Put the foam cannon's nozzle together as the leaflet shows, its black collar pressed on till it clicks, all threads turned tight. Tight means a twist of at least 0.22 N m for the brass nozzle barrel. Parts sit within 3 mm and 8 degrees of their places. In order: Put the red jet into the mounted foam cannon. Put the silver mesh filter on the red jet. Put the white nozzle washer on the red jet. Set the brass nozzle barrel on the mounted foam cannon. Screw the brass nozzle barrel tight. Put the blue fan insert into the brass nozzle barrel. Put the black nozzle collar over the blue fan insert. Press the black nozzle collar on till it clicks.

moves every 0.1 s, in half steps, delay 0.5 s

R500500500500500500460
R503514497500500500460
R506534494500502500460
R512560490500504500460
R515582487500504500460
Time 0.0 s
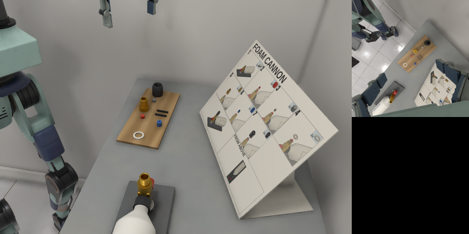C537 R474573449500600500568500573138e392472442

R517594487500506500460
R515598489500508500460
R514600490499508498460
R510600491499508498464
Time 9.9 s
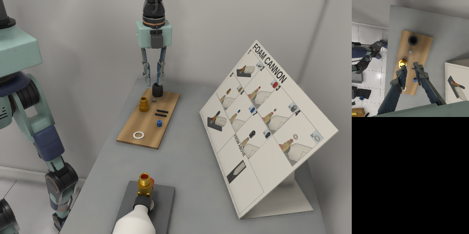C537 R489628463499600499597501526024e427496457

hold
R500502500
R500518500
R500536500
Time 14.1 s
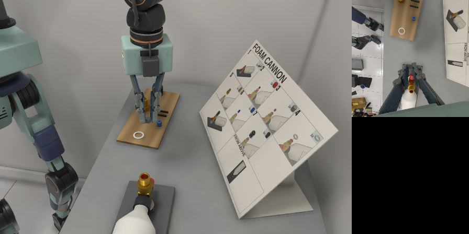C537 R489606384500600500597500524013e422493418

R500524473
R501516489
hold
hold
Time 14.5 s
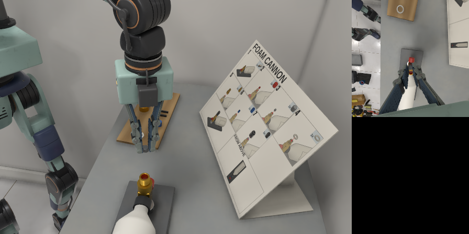C537 R490610360500600501597500524013e426502407

hold
R498508501
R498516501
R500520500
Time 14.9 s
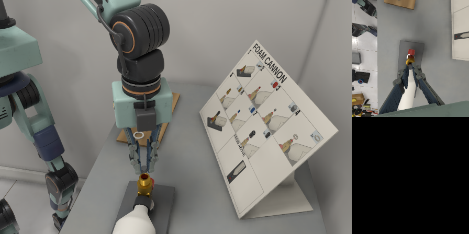C537 R490613356500600500597500524013e427505405

R500518500
R500514500
R500510500
R500506500
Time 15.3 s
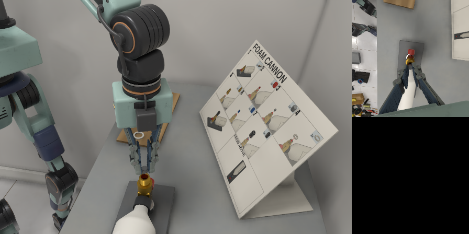C537 R489614357500600500597500524013e427505404

hold
hold
hold
R500500500500500500511
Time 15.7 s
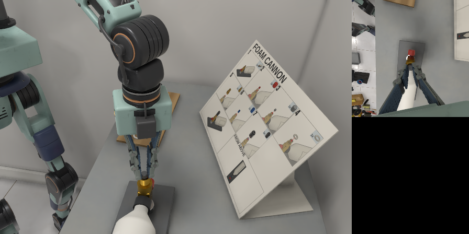C537 R490618357500600500597500524013e428506404

hold
hold
hold
R500490506500498500500
R497474518500496500500
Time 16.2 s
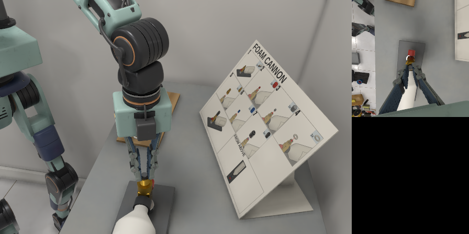C537 R490618357500600500597500524016e428507404

R493468546500492500520
R488476579500486500500
R484488599500482500500
R483498603500478500500
